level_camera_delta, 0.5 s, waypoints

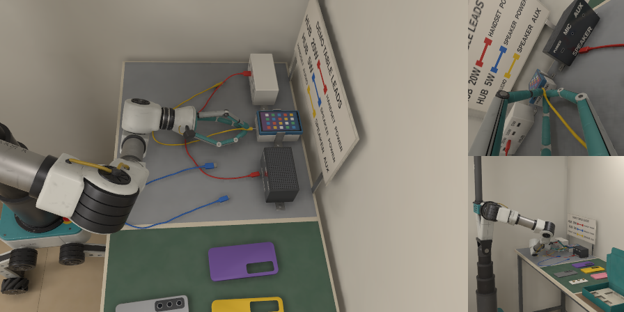R 109 867 611, 96 25 8, -25 97 -2, 1, tips 0 -13 198, 4 3 199, -3 2 199. Base. Camera 905, 8 85 51, 100 -9 0

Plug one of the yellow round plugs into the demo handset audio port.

R514499502500500500536t500524490i468482482m531482482
